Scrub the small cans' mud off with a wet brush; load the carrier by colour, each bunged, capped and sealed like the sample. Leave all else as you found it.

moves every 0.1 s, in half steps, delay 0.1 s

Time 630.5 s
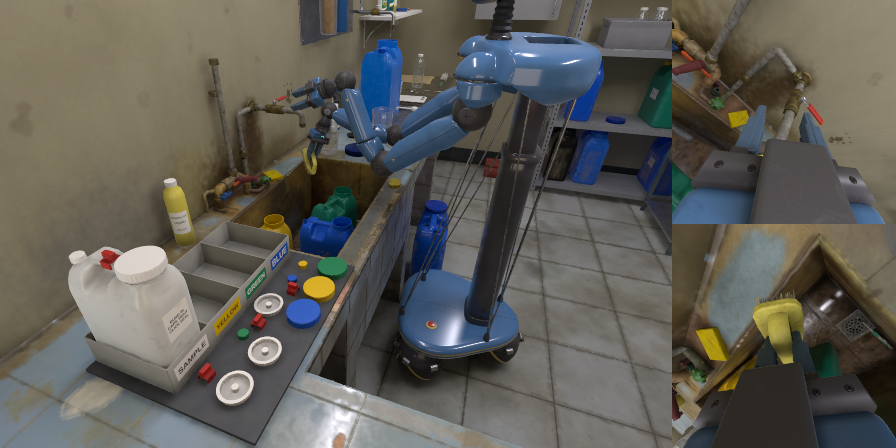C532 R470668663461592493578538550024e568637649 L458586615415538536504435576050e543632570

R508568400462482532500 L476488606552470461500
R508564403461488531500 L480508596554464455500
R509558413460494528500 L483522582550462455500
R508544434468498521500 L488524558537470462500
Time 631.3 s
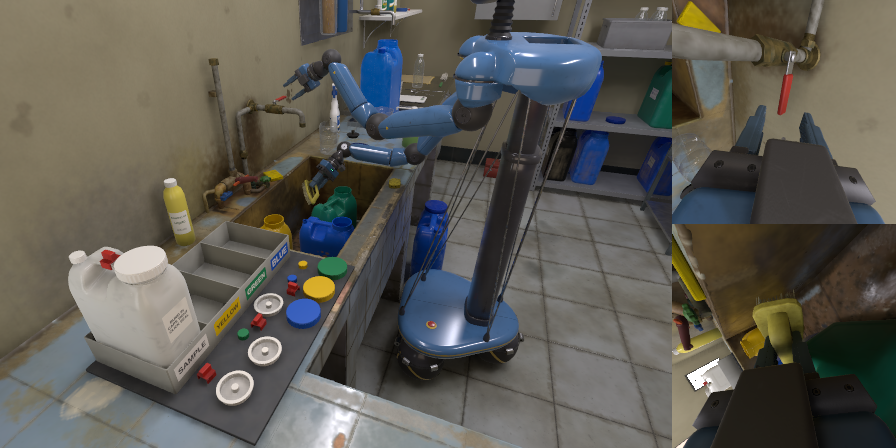C532 R473690631437560451550580534024e587654642 L451587648423557530447418521050e540605589

hold
hold
hold
R502498497500500500505 L490506503
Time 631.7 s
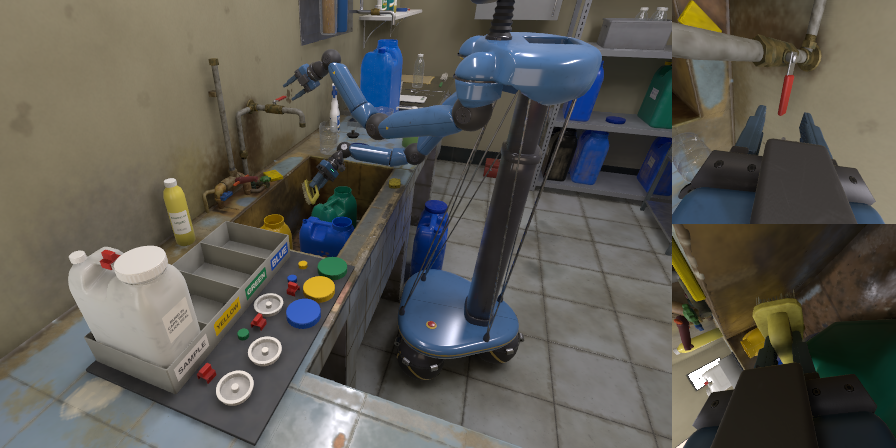C532 R473690631437560451550580534024e587654642 L451587648423557530447418521050e540605589

R503498492 L479514505
L467524508500502500500
L458532514
R501500498 L458532514
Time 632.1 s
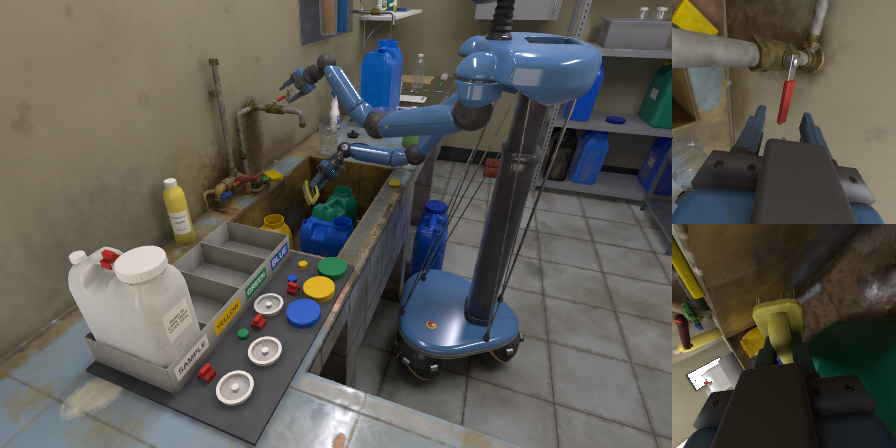C532 R473690630438560451550580534025e588654642 L445591650424557530447418521050e539604588

L462528512
L474518509500500500500
L488508503500500500495
R500498500 L496502502
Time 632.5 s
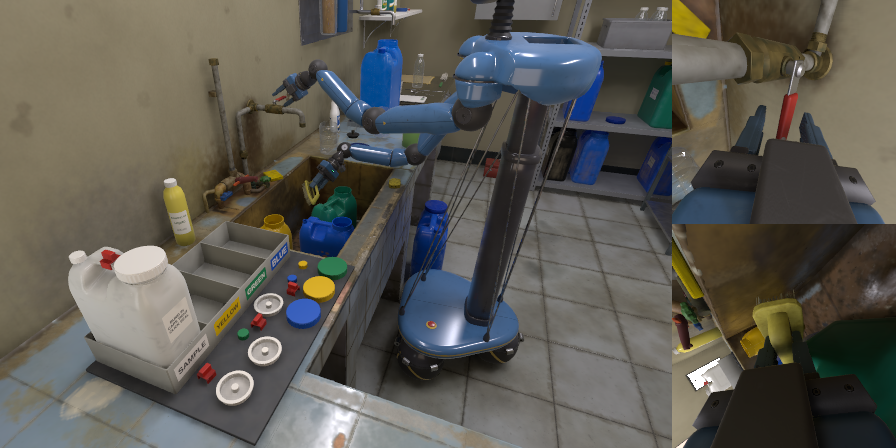C532 R473690629438560451550580534025e588654642 L438597652424558530447418521050e536599587

hold
hold
hold
L503500500500500500495
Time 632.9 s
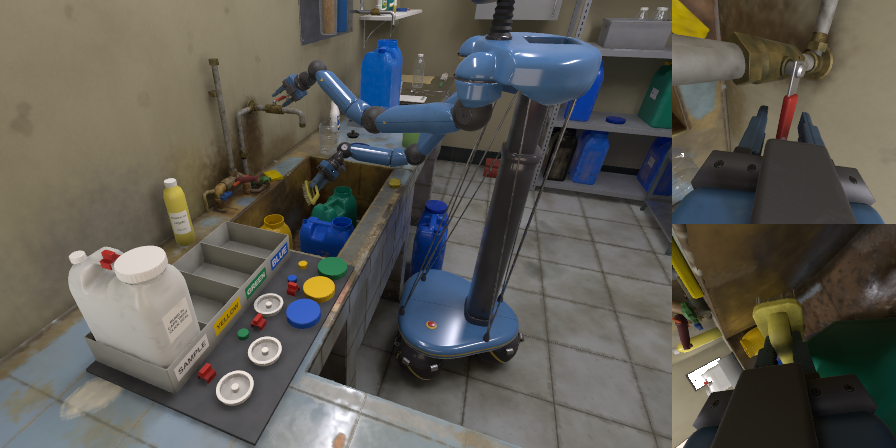C532 R473690629438560451550580534025e588654642 L437597652424557530447418521045e536598587

hold
L500498500500500500495
hold
L500498500500500500495
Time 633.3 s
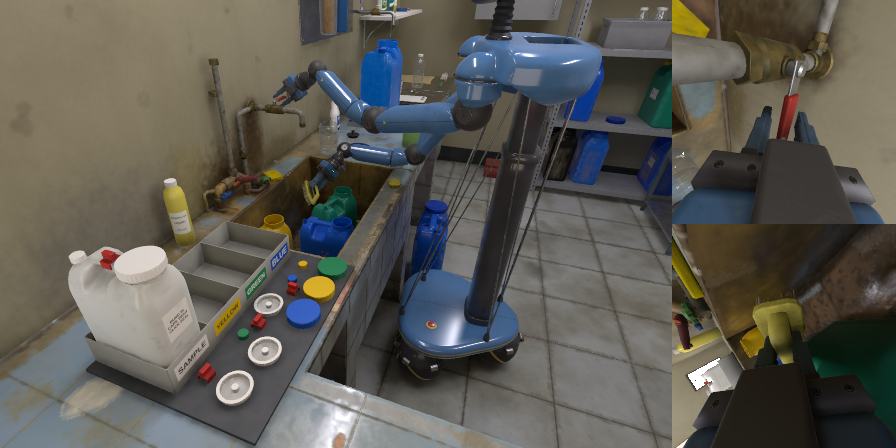C532 R473690629438560451550580534025e588654642 L437597653424557530447418521035e536599587

hold
L501498498500500500495
hold
L501500498500500500495
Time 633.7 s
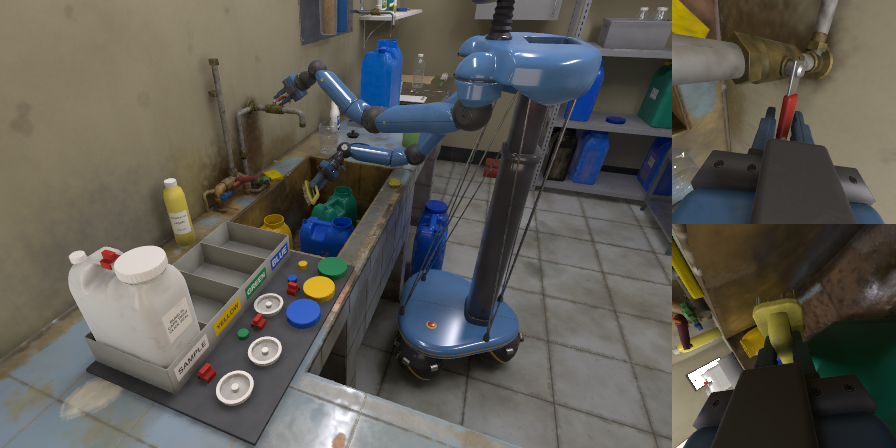C532 R473690629438560451550580534025e588654642 L437597652424558530447418521025e536598587

hold
L500498500500500500495
hold
hold
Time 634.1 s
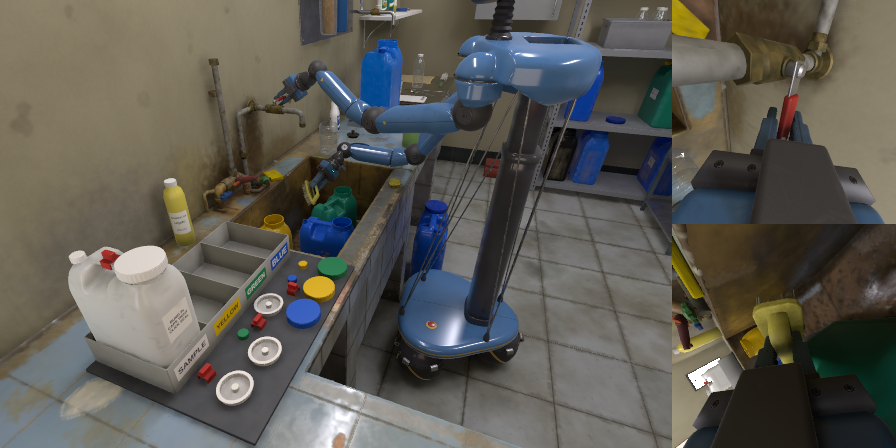C532 R473690629438560451550580534025e588654642 L438597652424557530447418521021e536599587

hold
L504498501498506499500
L510498500500514497500
L517500497500524497500
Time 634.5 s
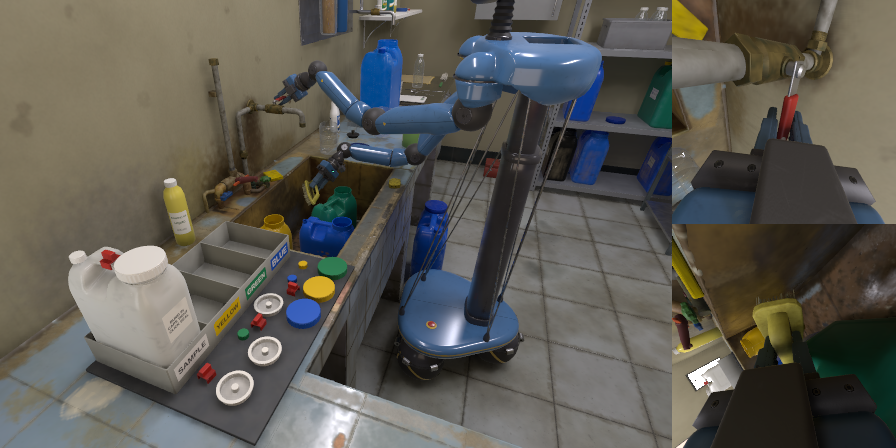C532 R473690629438560451550580534025e588654642 L438597652424557533448418522021e536600587

L524500495497532498500
L526500491498536499505
L526500491498536499500
L520500492498528499500
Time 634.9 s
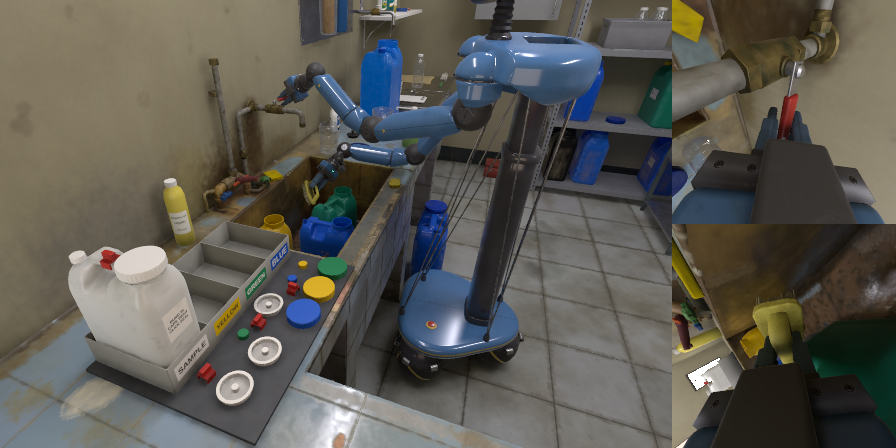C532 R473690630438560451550580534025e588654642 L442597652435557550454418534020e535606582

L515500493497518500500
hold
hold
hold
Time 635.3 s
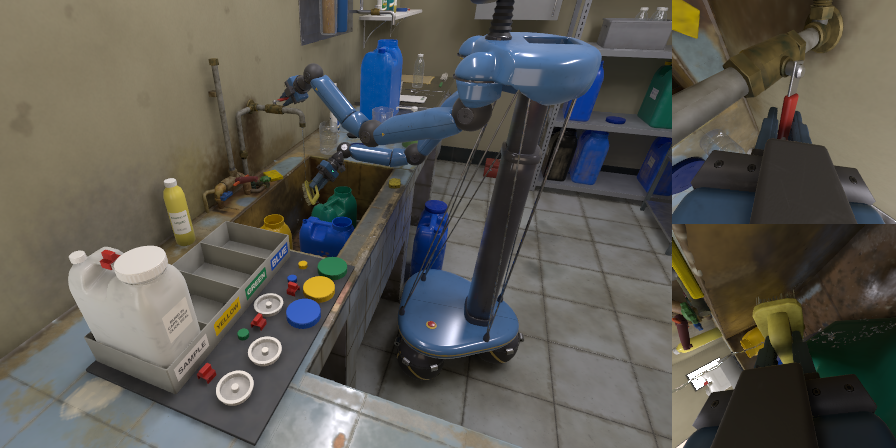C532 R473690630438560451550580534025e588654642 L444597651440556557459417539020e533608579

hold
hold
hold
hold
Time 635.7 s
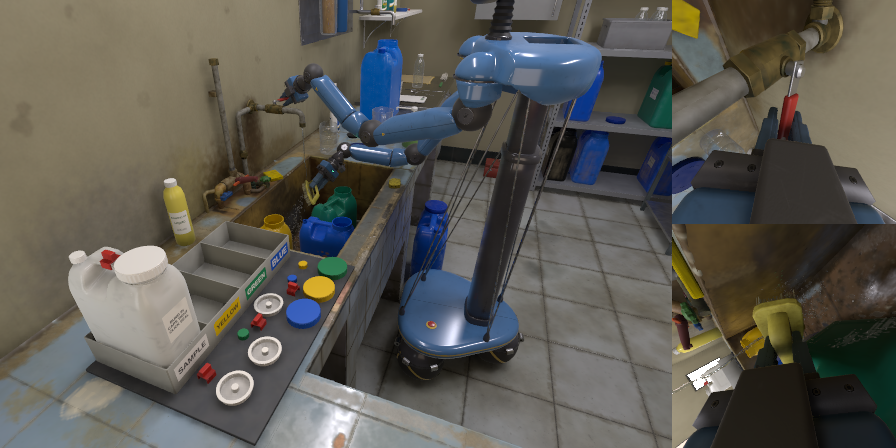C532 R473690630438560451550580534025e588654642 L444597651440556557459417539020e533608579

hold
hold
L502500497
L498500499497494498500
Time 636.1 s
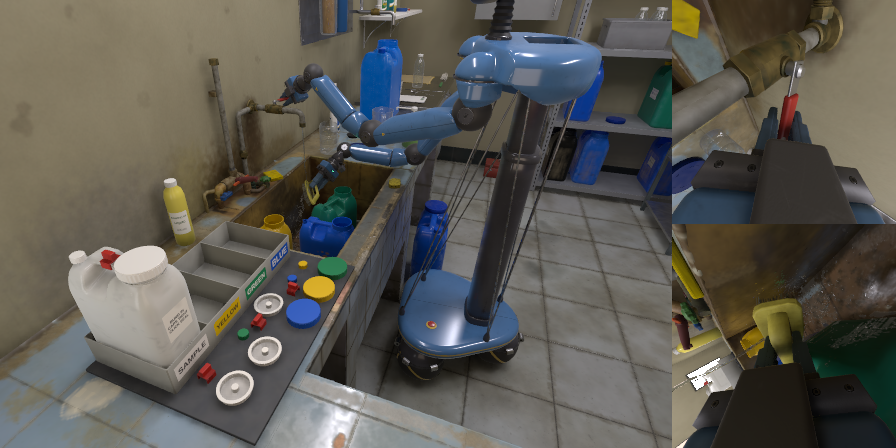C532 R473690630438560451550580534025e588654642 L444597651440556557459417539020e533608579

L494500501497486498500
L485500504497474500500
L475500507498464499500
L474500506498460499505
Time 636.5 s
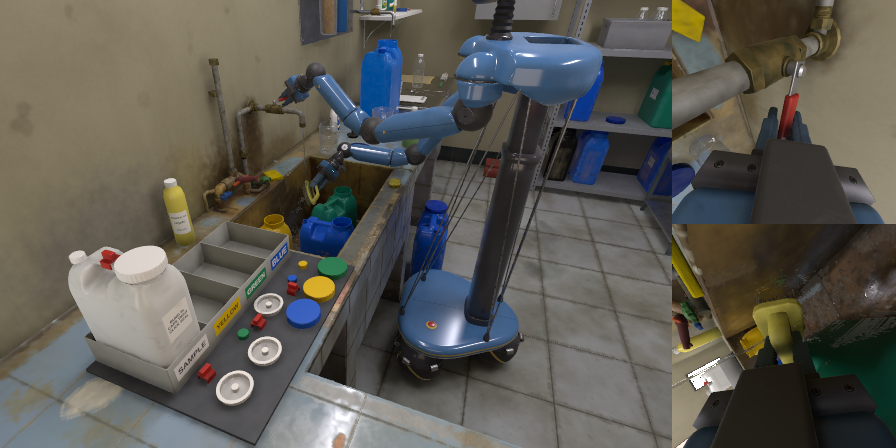C532 R473690629438560451550580534025e588654642 L442597652433557548453418533020e535607581

L474500506498462499500
L478500504498472499500
L484500501498482499530
hold
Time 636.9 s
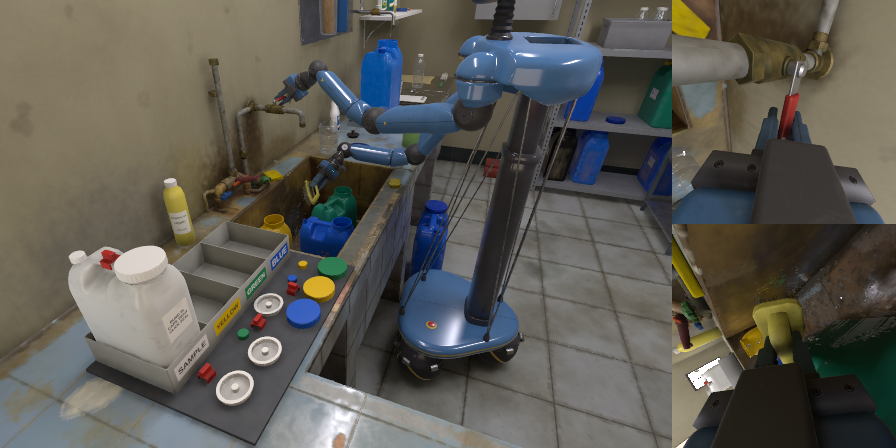C532 R473690629437560451550580534025e588654642 L438597652424557530446418521020e536599587

L490500503500496500500
hold
hold
hold
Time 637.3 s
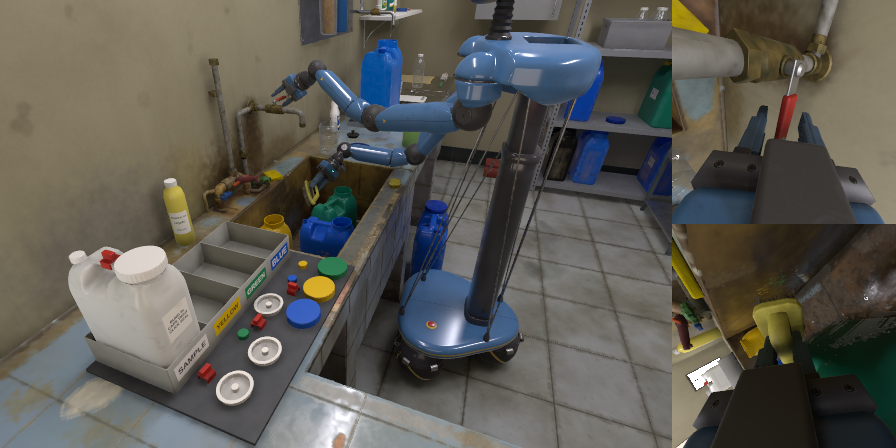C532 R473691630438561451550580534025e588654642 L436597653423557528446418520050e536597588

L505496496
L511492495
L517488493500502500500
L530480489
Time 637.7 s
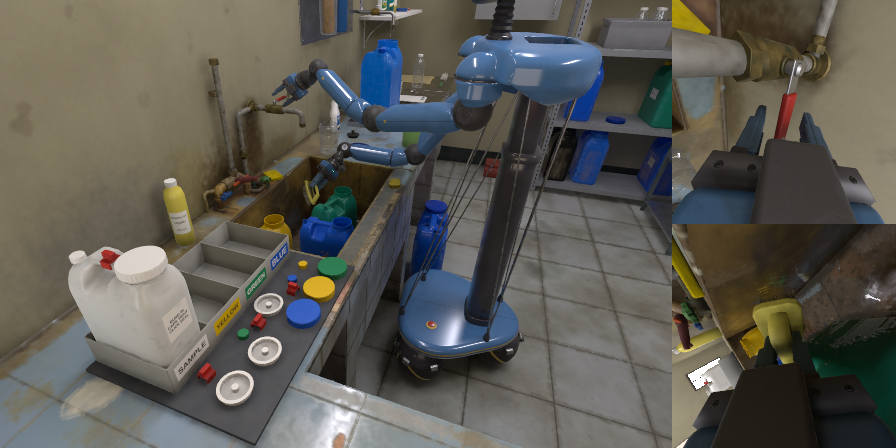C532 R473690629438560451550580534025e588654642 L438596652423557528446418520050e537597588

L541472485500502500500
L544466483500504500500
L544466483
L534474487498502499500
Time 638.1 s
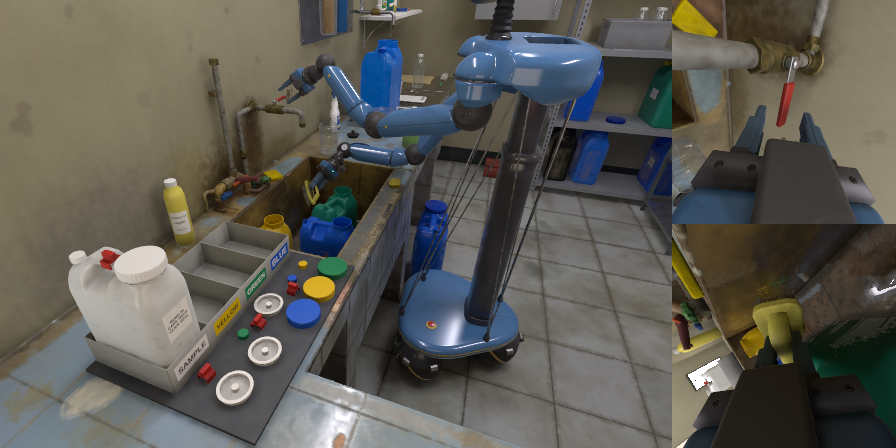C532 R473690630438560451550580534025e588654642 L447590649424557530447418521050e539603588

L522484494
L510492497
L503498500
hold
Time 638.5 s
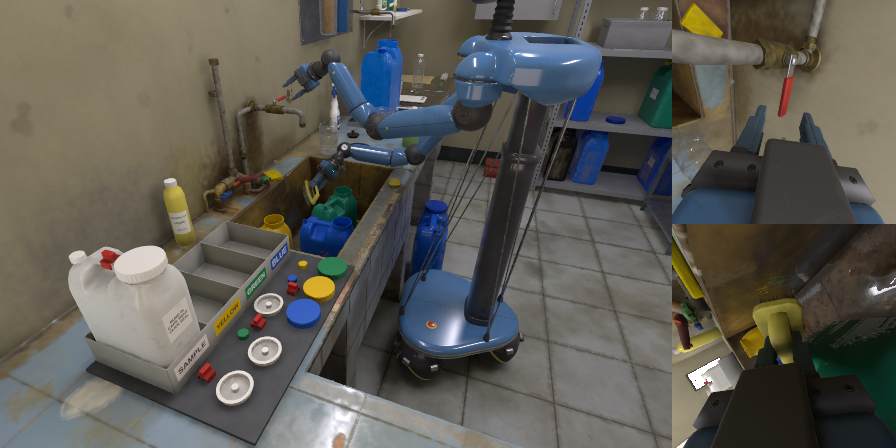C532 R473690630438560451550580534025e588654642 L451587647424558530446418522050e540605588

hold
hold
hold
hold
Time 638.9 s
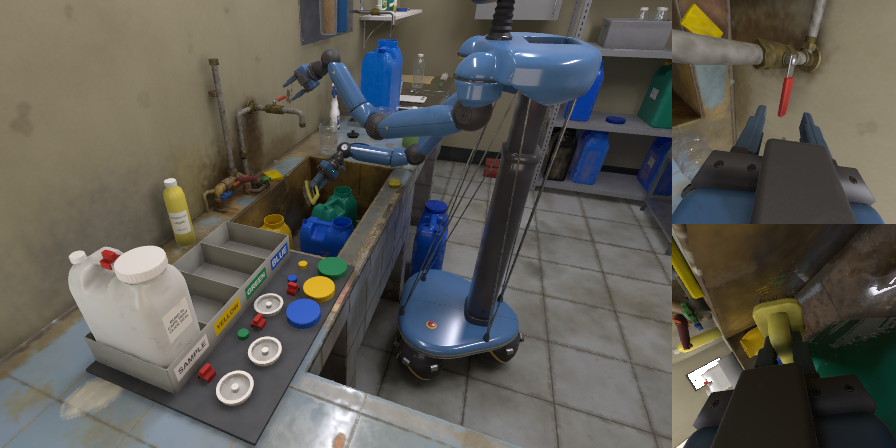C532 R473690629438560451550580534025e588654642 L451587647424558530446418522050e540605588

L501500498
hold
hold
hold
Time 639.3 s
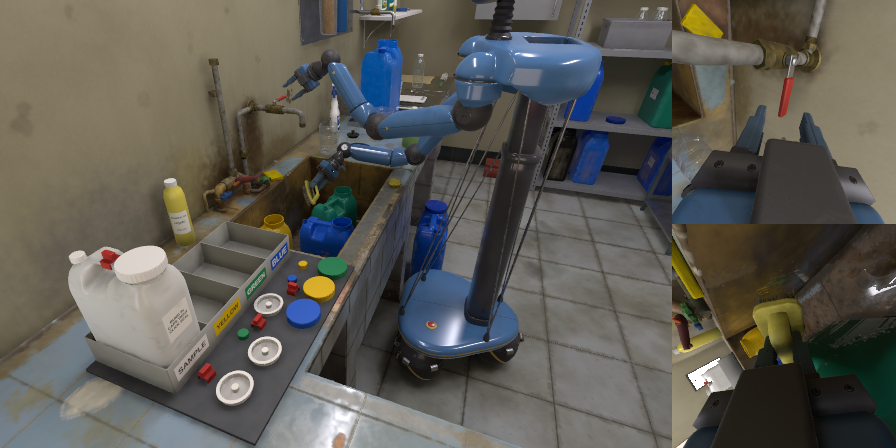C532 R473690629438560451550580534025e588654642 L451587647424558530446418522050e540605588

R500492500e500494500 L500492500e500494500
R500478500e500480500 L500478500e500482500
R501464498e500466500 L502464501e500468500
R501452498e500460500 L503452500e500458500
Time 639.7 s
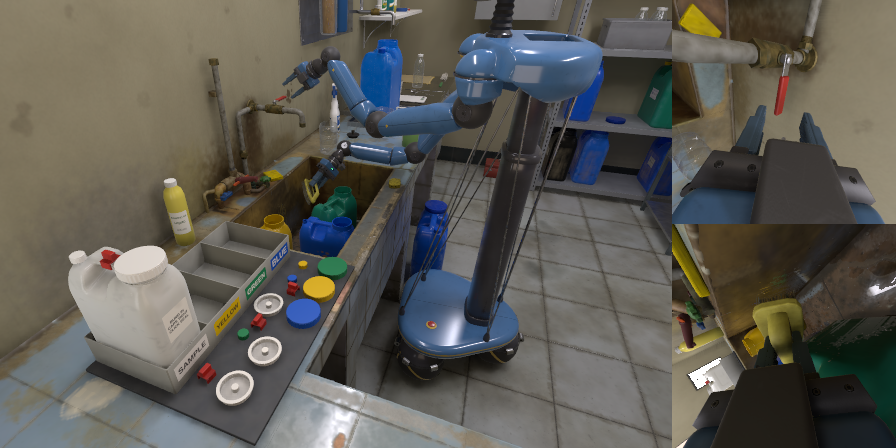C532 R473687630438560451550580534025e588652642 L450584647424558530446418522050e540603588

R503450500e500460500 L503450500e497456500
R502452501e500460500 L501454498e498458499
R500458500e500460500 L500458500e498460499
R500462500e500460500 L500460500e500462500
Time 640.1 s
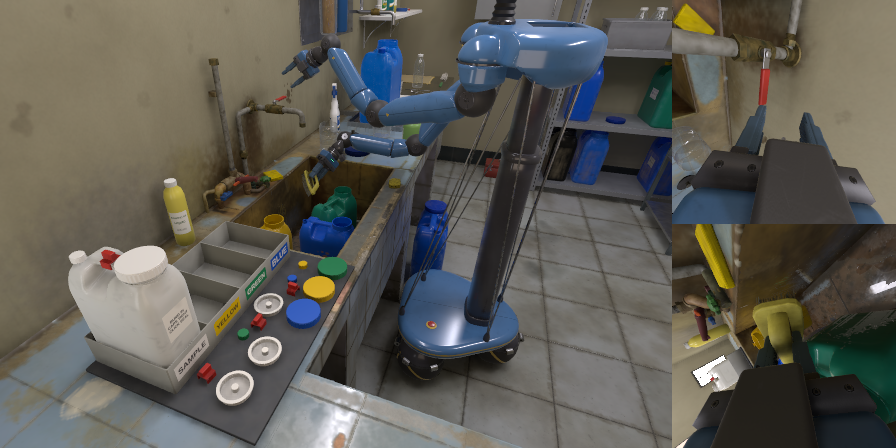C532 R473677629438560451550580534025e588643642 L451573647424558530446418522050e539593588

R500460500e500460500 L500460500e500462500
R500460500e500460500 L501462498e501464498
R500458500e500460500 L503460500e501462498
R501460498e500460500 L502460501e500462500
